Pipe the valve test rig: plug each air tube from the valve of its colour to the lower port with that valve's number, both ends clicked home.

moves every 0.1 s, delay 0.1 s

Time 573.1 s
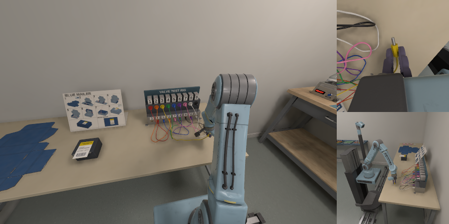C537 R564649380519597518565501424011e542536323

R446496493500488500500
R444496494500488500500
R445496494500488500500e481496491
R444496494500488500500e482497491
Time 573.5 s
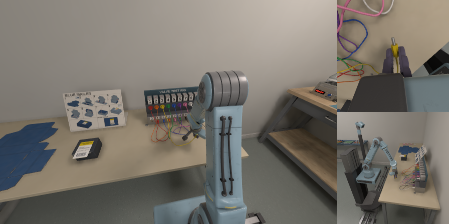C537 R541646377516596521578501437011e531533318

R446496493500488500500e481498492
R444496494500488501500e480499492
R445496494500488501500
R444495496500488500500
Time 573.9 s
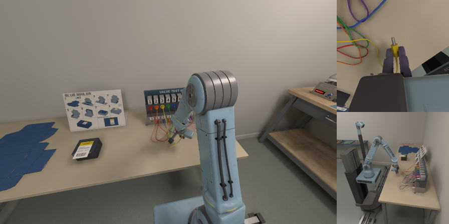C537 R517645374512596524588501452011e522532314

R445493499500488500500
R448489506500487500500
R452483517500486500500
R458482527500486500500
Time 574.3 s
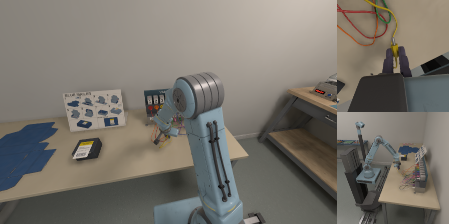C537 R493641374507596525595501470011e514533312

R461484534500486501500
R462489537500487501500
R462494538500489500500
R462498538501489500500
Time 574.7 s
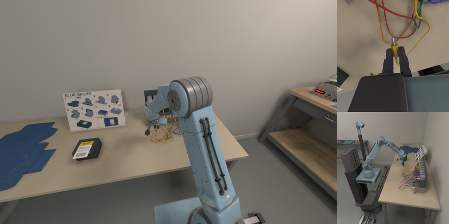C537 R475634387502597526600501490011e511538320

R463500538501489500500
R470511534500488500500
R485530524500488500500
R501542519501490501500
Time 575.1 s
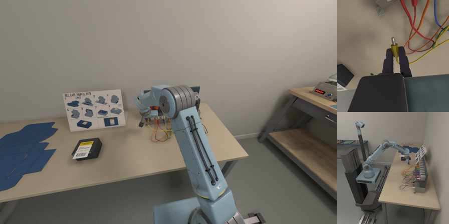C537 R460635403498597526600500508011e504550332

R511546519
R514540520
R513529521500500500500
R508515516
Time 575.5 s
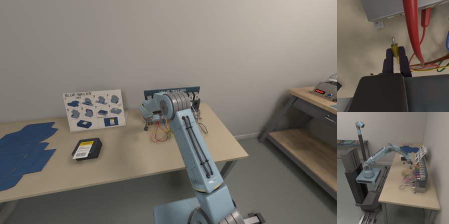C537 R462653412495596526599501517011e504561343

R504506508
hold
hold
R500500502
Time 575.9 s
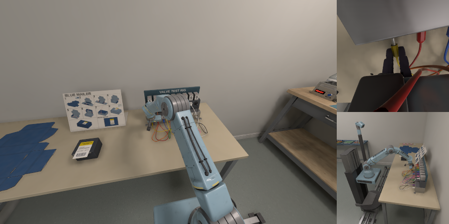C537 R464657416495596526599501517011e505565346

R499500505
R499500507
R499500508
R498500511
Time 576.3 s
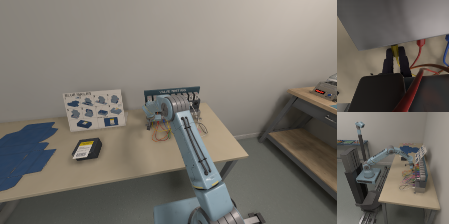C537 R464657418495596526599501517011e505567347

R497501514
R497500518
R497500520
R497500520
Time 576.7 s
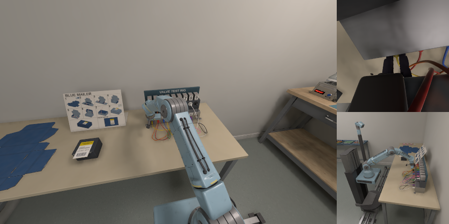C537 R463657422495597524599501515011e504570350

hold
hold
R499500507e504498500
R500500499
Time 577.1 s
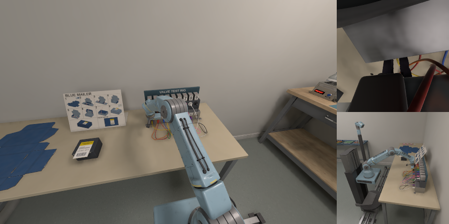C537 R463657423495597524599501515011e504572351

R501500497
hold
hold
R501499497500500500514
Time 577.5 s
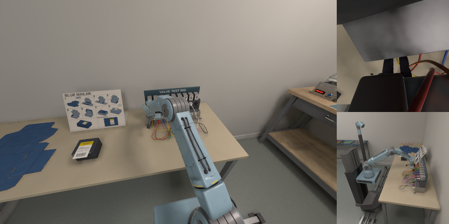C537 R463657422494596526599501517011e505570349

hold
hold
hold
R500499500
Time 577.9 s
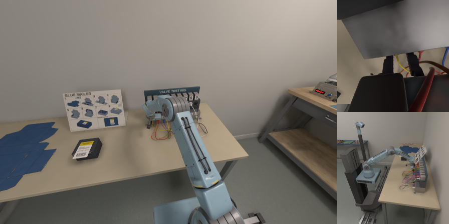C537 R463657421494596527599501517026e505569349

R500490496
R499478492
R499465492
R500458495
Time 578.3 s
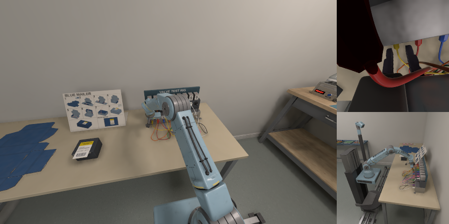C537 R463651419494596527599501517026e506566347

R501454498
R500454496
R502456489
R504460479
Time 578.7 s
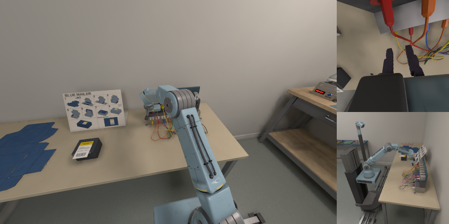C537 R463631417494596527599501517026e508557341

R507471468
R508482461
R508491463
R507497471
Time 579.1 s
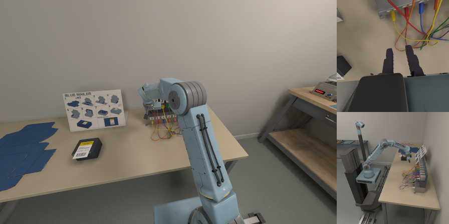C537 R467620403494596527599501517026e512544329

R504500484
hold
R500500500
R500500500
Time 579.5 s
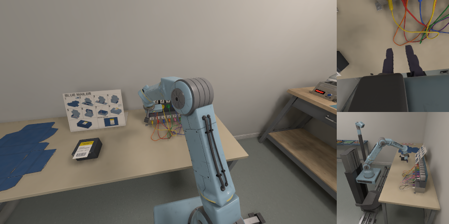C537 R468620397495596527599501517026e514539323

hold
hold
hold
hold
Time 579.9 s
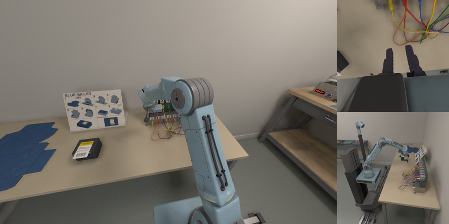C537 R468620397495596527599501517026e514539323

hold
hold
hold
hold
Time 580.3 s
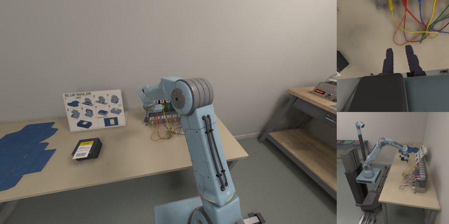C537 R468620397495596526599501517026e514539323

done
